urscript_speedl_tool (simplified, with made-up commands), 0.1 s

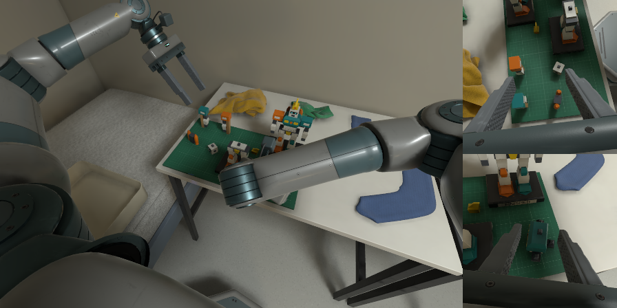R 144 493 355, 49 67 56, 76 0 -65, 58. L -118 372 592, 53 82 -21, -37 0 -93, 79. Camera 577, 0 75 66, 100 0 0

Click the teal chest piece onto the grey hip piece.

right: speedl(in_tool([-0.034, -0.006, 0.094, 0.00, 0.00, 0.00]), a=5)
right: rq_move(139)
left: speedl(in_tool([0.000, 0.000, 0.000, 0.00, 0.00, 0.00]), a=5)
left: rq_move(97)
